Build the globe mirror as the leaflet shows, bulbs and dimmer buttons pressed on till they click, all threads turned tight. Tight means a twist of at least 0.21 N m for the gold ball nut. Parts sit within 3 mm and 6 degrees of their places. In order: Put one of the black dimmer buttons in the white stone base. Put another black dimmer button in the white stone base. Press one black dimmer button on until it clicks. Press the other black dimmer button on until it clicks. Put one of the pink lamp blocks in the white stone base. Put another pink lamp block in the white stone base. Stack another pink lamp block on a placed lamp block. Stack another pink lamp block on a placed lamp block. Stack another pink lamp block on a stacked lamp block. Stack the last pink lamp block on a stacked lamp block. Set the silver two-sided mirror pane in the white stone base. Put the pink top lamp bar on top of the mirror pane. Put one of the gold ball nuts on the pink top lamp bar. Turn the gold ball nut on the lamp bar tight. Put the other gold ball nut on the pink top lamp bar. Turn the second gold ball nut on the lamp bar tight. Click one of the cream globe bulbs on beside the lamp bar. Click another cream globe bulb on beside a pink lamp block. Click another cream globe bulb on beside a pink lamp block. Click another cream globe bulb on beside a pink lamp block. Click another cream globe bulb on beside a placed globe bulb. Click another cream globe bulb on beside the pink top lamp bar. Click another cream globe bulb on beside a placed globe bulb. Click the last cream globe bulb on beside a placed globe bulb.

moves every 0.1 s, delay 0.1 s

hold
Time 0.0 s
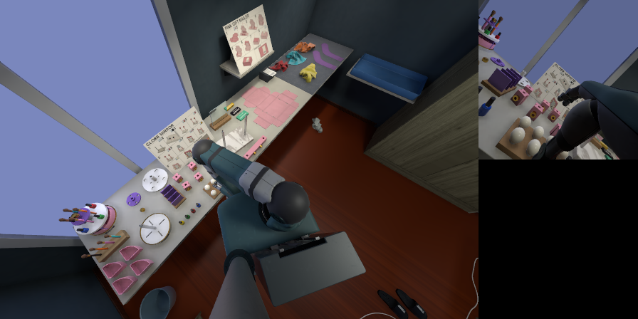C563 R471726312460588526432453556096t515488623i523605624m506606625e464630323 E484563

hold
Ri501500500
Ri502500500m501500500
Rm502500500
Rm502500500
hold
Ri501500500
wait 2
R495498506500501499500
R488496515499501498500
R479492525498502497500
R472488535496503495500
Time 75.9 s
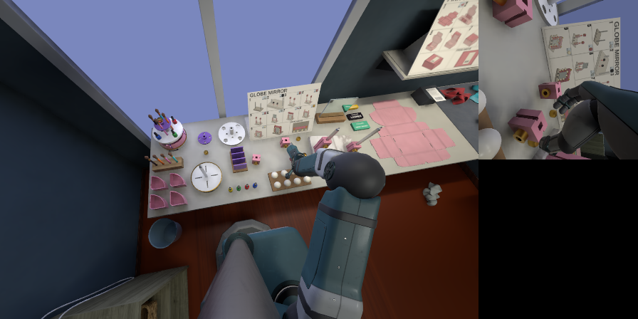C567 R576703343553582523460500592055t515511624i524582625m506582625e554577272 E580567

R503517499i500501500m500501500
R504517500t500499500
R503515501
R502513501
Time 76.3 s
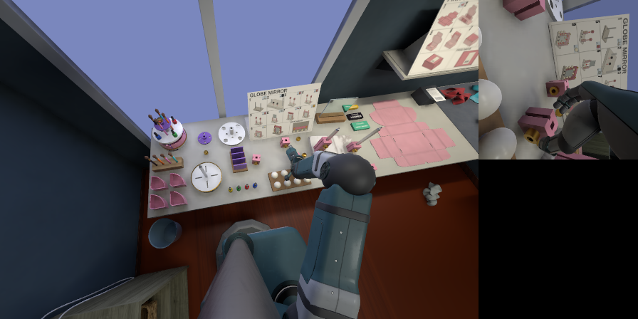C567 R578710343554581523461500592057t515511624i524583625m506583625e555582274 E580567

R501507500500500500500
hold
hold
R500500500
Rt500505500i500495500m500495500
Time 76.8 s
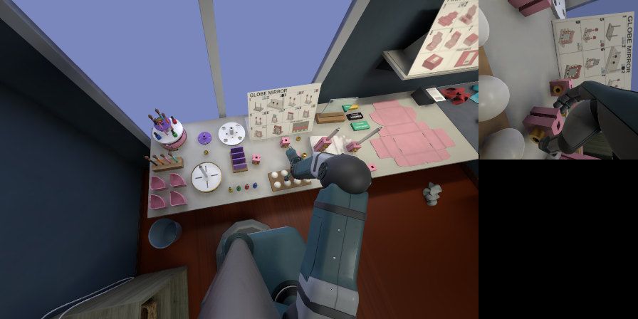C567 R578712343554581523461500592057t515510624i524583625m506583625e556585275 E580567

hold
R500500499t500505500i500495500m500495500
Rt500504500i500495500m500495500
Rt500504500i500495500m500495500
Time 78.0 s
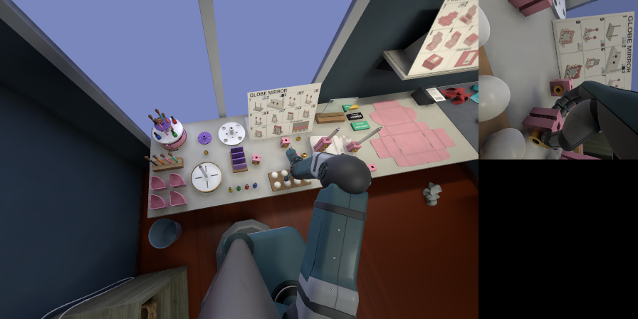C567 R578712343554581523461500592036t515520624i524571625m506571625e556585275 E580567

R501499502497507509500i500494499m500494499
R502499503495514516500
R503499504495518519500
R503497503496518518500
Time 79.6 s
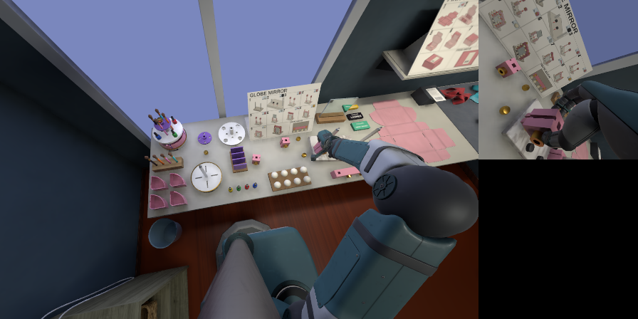C567 R604668342541591504493499600035t515520624i524570625m507571626e562555256 E580567

R541463502500502495500
R542465506500502496500
R543468511500502496500
R543471517500501496500
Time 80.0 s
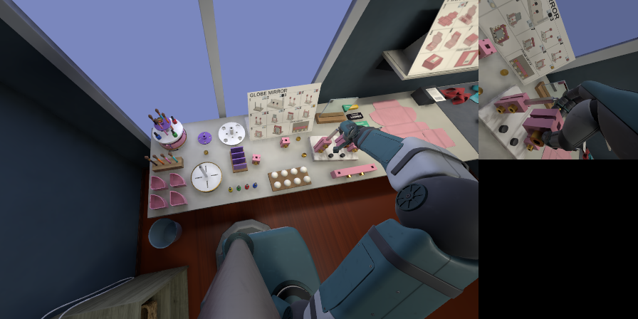C567 R619654344546589503496499600035t515520624i524570625m507571626e565553252 E580567

R541474522500501496500
R539477523500501497500t502511498
R530483519500500497500
R520488513
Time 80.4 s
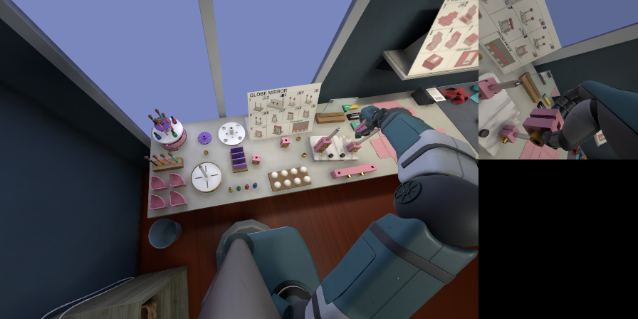C567 R638643354551586501497500600035t516520624i524571625m507571626e572561256 E580567

R510493506
hold
hold
R500500500
B501500500
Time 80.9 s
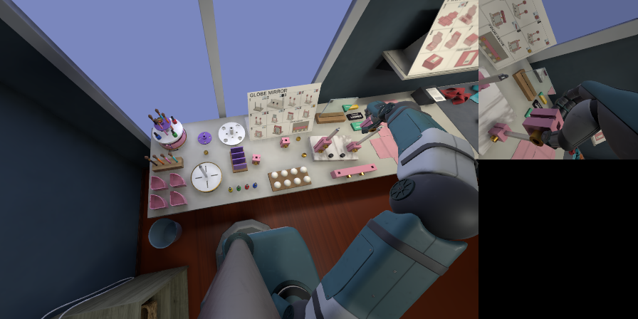C567 R640641356551586502497500600035t516520624i524571625m507571626e573563257 E580567

B510500500
B524500500
B539500500
B546500500
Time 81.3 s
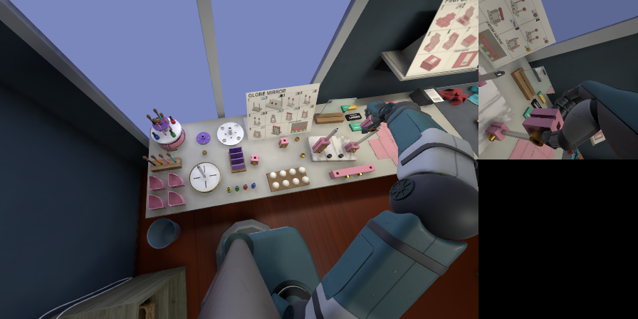C567 R641640356552586502497500600035t516520624i524571625m507571626e575563257 E580567

B545500500
B536500500
B521500501
hold
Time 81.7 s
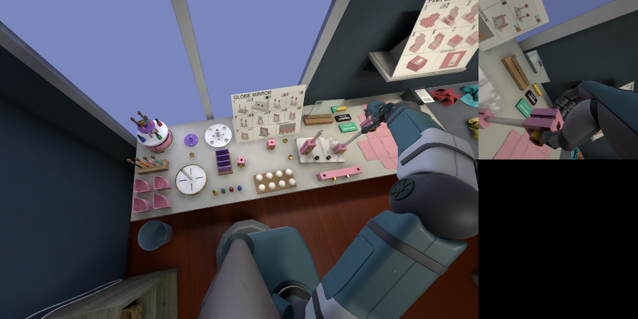C567 R640641356551586502497500600035t516520624i524571625m507571626e572563256 E580567

hold
hold
hold
Rt500511498m499494498
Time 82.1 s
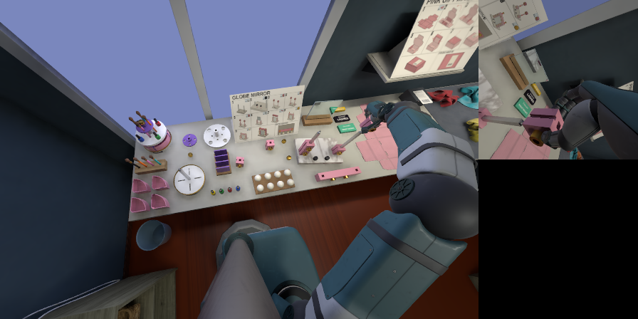C567 R640641356552586502497500600035t516520624i524571625m507571626e574563257 E580567

hold
hold
R500508501499500500500
R501516501
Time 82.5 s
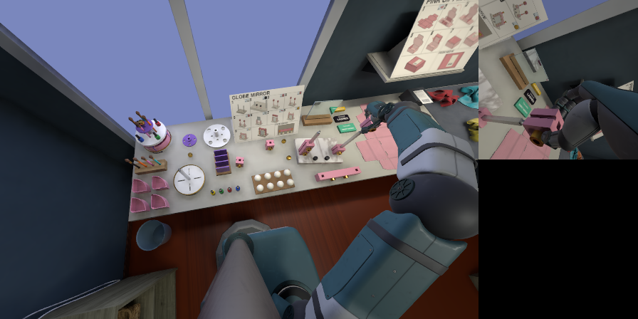C567 R640641356551586502497500600035t516520624i524571625m506571625e573563257 E580567

R501518501499500500500
R500516500
R500515499
R500512500
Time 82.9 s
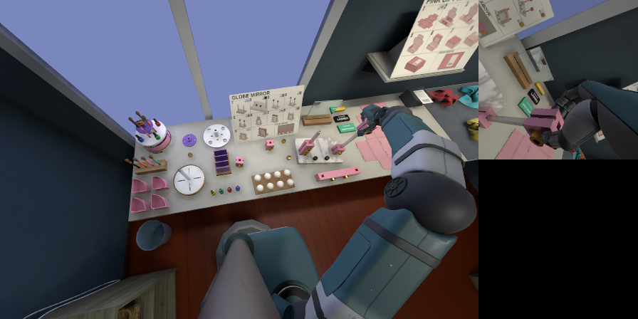C567 R641649356551586501496501600035t516520624i524571625m506571625e575568259 E580567

R500507500500500500500
hold
hold
hold
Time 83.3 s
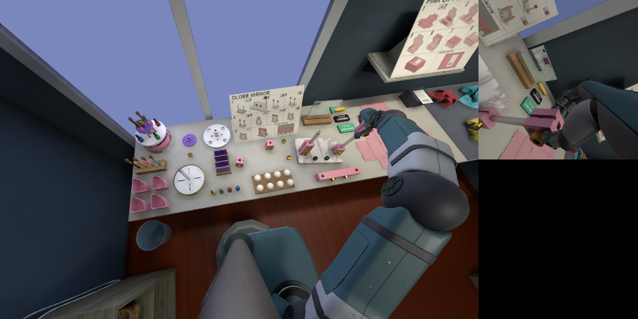C567 R641652356551586501496501600035t516520624i524571625m506571625e575568259 E580567

R500510500t499511498
R500522500
R500533500
R500539499
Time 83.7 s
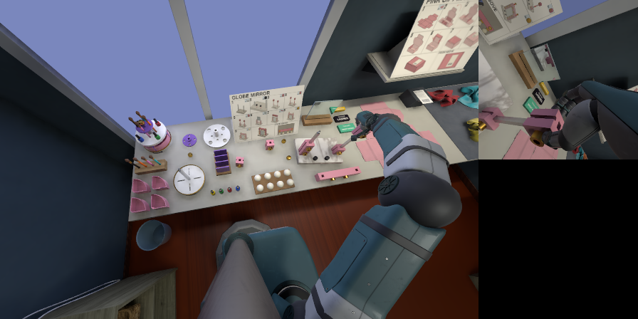C567 R641661357551586501496501600035t515520624i524570625m506571625e576573261 E580567

R500544499
R500547500
R500546500
R500540500
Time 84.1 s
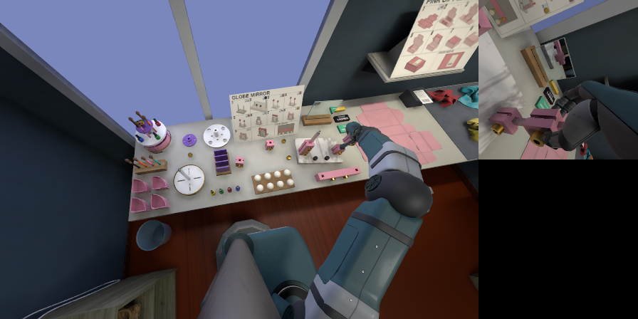C567 R641678357551586501496501600035t515520624i524570625m506571625e578582264 E580567

R501529500
R500519501
R500509501
hold
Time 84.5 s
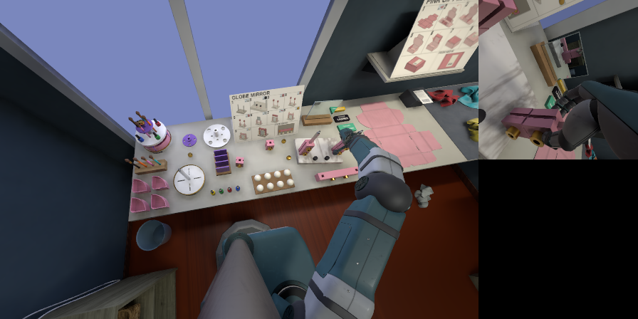C567 R641690357551586501496501600035t515520624i524570625m506570625e580591266 E580567

hold
Rt500508499i499497500m500496499
Rt500503500i500499500m500499500
Rt500499500i500501500m500501500
Rt500497500i500503500m500503500
Rt500495500i500505500m500505500
Rt500491500i500511500m500511500
Rt500494500i500509500
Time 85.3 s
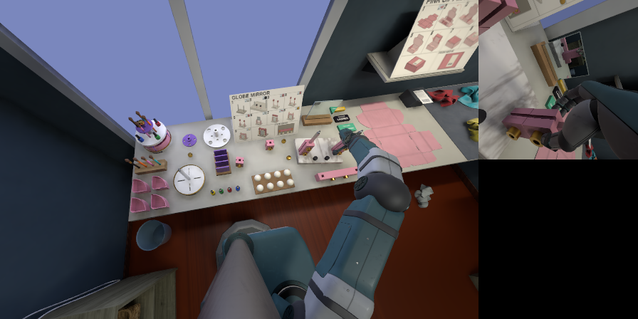C567 R641690357551586501496501600045t515515625i524575626m506575626e580592267 E580567

Rt500498500
hold
hold
R500498499
R497489499
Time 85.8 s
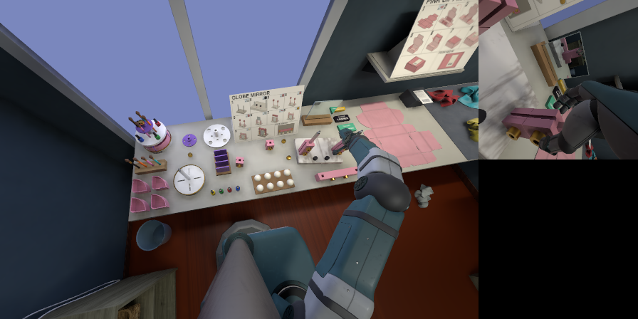C567 R641690357551586501496501600056t515511625i524582626m506583626e580592267 E580567

R492479497
R480478490501500502500
R470482482501501503500
R462491475501501504500
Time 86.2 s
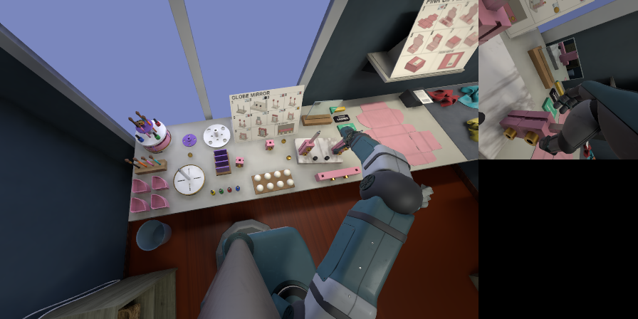C567 R636683355550586502496500600056t515511625i524582626m506583626e577583265 E580567

R458499471502502505500
R456503470502502506500
R456504470501502506500
R455504471501502506500
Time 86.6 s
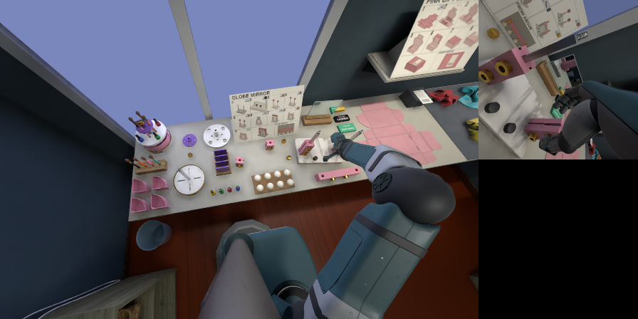C567 R619681343544590503499497600056t515511625i524582626m506583626e571568261 E580567

R454504473501502506500
R452504477501501507500
R451504481502501507500
R449505487502501508500
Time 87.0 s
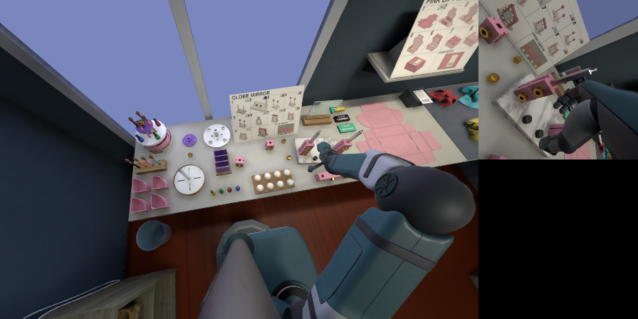C567 R596683330535594505501494600056t515511625i524582626m506583626e562557258 E580567

R448505493501500509500
R447505499501500509500
R447505504501500510500
R447505507501500510500
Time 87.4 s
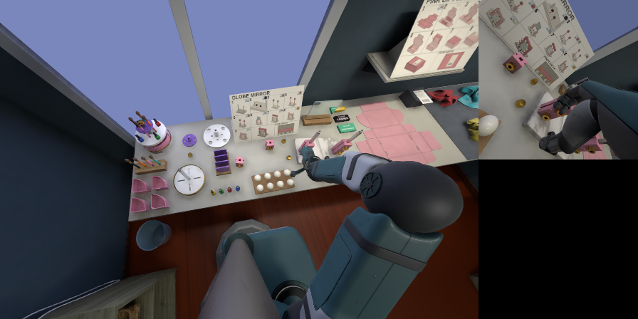C567 R576685327524597507502492600056t515511625i524582626m506583626e555556259 E580567

R447506508501500510500
R447506508500500510500
R447505509500500510500
R446505509500500510500
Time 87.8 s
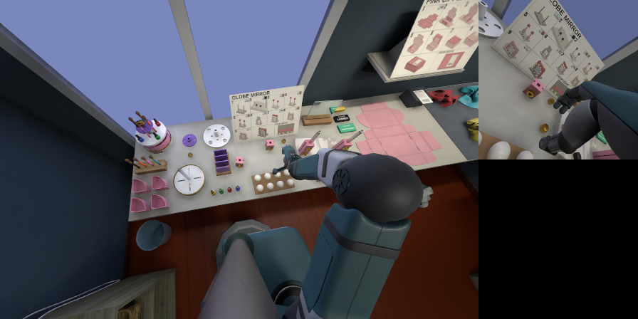C567 R553688330510599507504492600056t515511625i524582626m506583626e545557262 E580567

R446506508499500510500
R447506508499500509500
R447505508499500509500
R447505508498501509500
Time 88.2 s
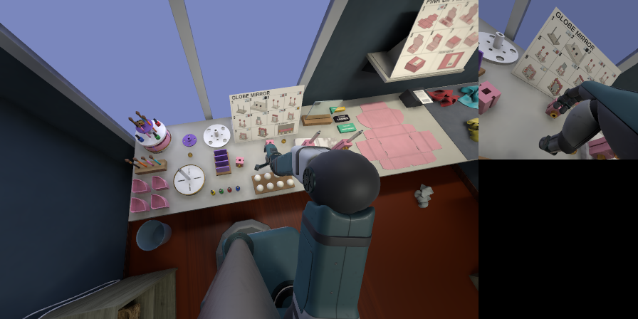C567 R527691334494600506505494600056t515511625i524582626m506583626e532560266 E580567

R447506508498501509500
R449511508498501509500
R455515507498501507500
R471519504499501505500
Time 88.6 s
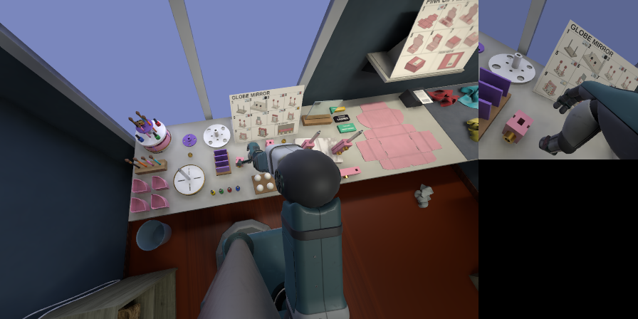C567 R507694337483598503507498600056t515511625i524582626m506583626e524564268 E580567

R488519500500500502500
R497512499
hold
R500500500500500500500
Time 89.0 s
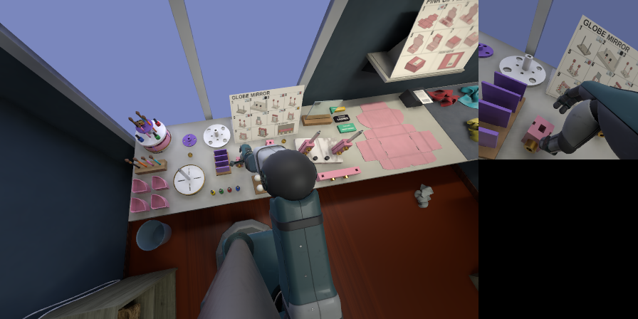C567 R499701337479598502507500600056t515511625i524582626m506583626e519571270 E580567

hold
R500501500t500499500i500501500m500501500
R499507498
R498514497
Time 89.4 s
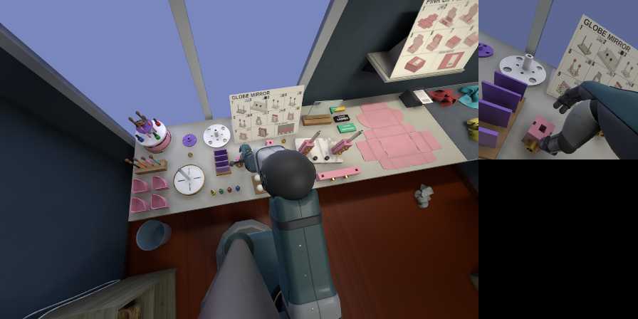C567 R499702338478598502507500600057t515511625i524583626m506583626e519571271 E580567

R498518498
R499518499
R499515500
R499513499
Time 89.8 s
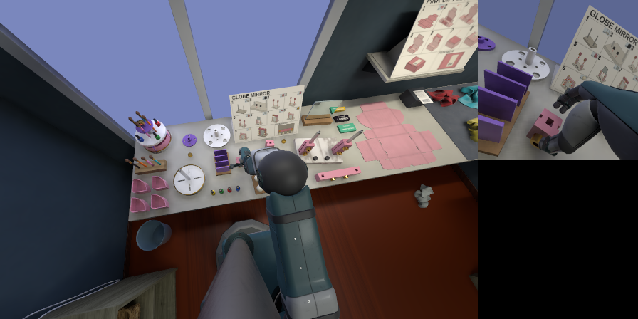C567 R498709337478598501507500600057t515511625i524583626m506584626e518577273 E580567

R499508499500500500500
hold
hold
hold
Rt500505500i500495500m500495500
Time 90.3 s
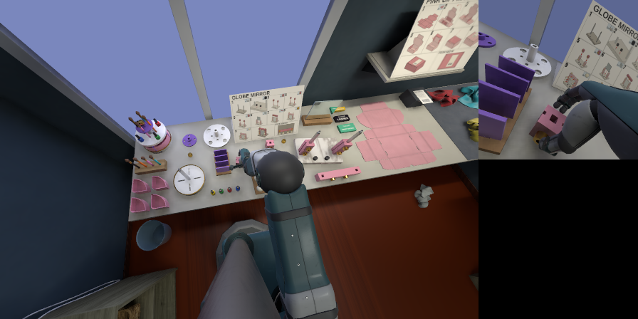C567 R498712337478598501507500600057t515511625i524583626m506584626e518580274 E580567

hold
Ri500495500m500495500
Rt500504500i500495500m500495500
Rt500504500i500495500m500495500
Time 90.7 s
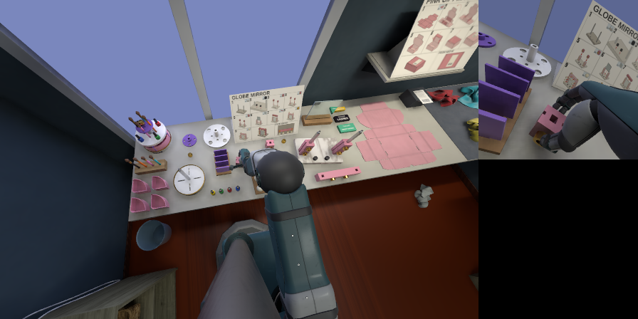C567 R498712337478598502507500600046t515516625i524577626m506577626e518580274 E580567

Rt500504500i500495500m500495500
Rt500504500i500494500m500495500
Rt500505500i500494500m500495500
Rt500500499i500499500m500494500
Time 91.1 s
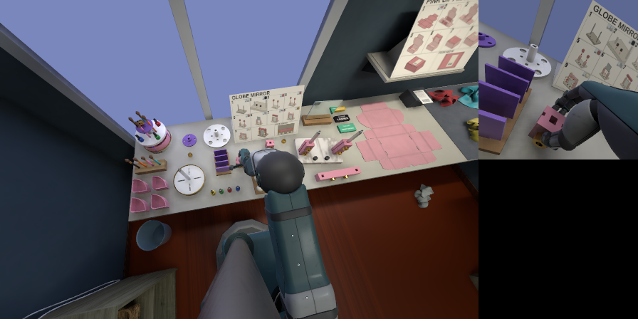C567 R498712337478598502507500600037t515519625i524571626m506572626e518580274 E580567

Rt500504499i500498499m500499499
Rt501508499i499497499m500498499
Rt501513498i499495499m500497498
R500500500500496497500m500496498
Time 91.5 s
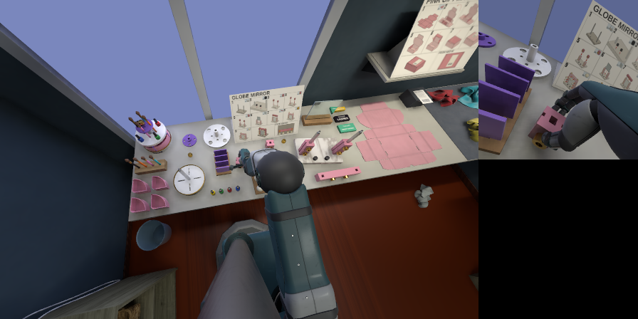C567 R498712337478598502507500600036t515519624i524571625m506571625e518580274 E580567

R498500500500488491500i499494499m500495498
R497500501501479485500
R496501500503472480500
R496501499504471480500
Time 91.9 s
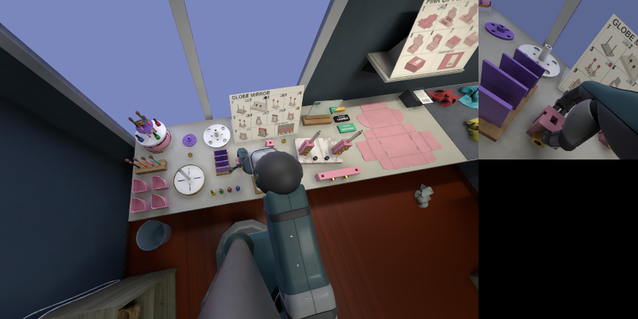C567 R497712337499600501478499598035t516521624i523571625m506571625e516579274 E580567

R497501499505476483500
R499495499504484489500
R500484499502493495500
R501472500
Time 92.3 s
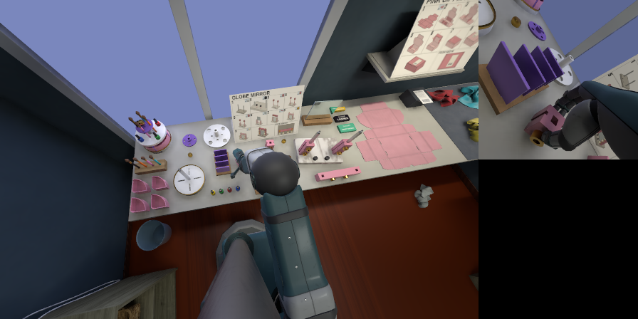C567 R497709337515598508454500589035t516520624i523571626m506571625e515577272 E580567

R503463499500501500500
R509459497499503501500
R519460495499506502500
R529464493499509503500
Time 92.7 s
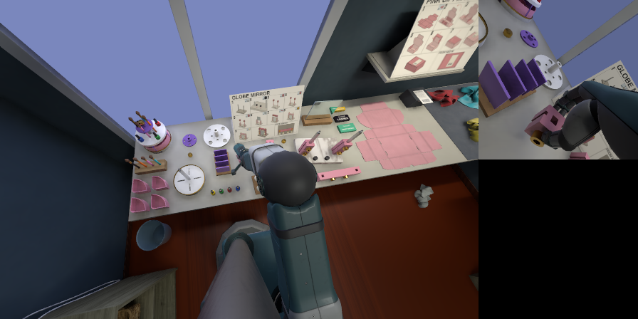C567 R502692336514599507458500591035t516520624i523571626m506571625e519563266 E580567

R538467491499512504500
R543469489499514504500
R545470489499515504500
R545470489499515504500t499511498i500493499m500495499
